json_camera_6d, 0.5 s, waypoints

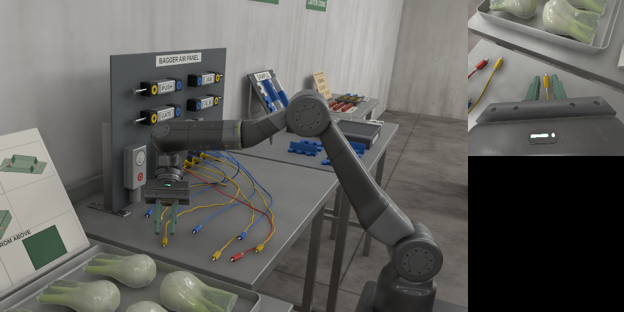R -168 178 1107, 0 88 -47, -100 -4 -7, 24. Base. Camera 538, 6 -95 -29
{"arm": {"position": [-0.168, 0.178, 1.107], "rotation": [0.080, -0.466, -0.881, -0.997, -0.041, -0.069], "gripper": 0.024}, "base": [0.000, 0.000, 0.000]}

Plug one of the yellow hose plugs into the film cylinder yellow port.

{"arm": {"position": [-0.169, 0.196, 1.112], "rotation": [0.089, -0.466, -0.881, -0.996, -0.037, -0.081], "gripper": 0.024}, "base": [0.000, 0.000, 0.000]}
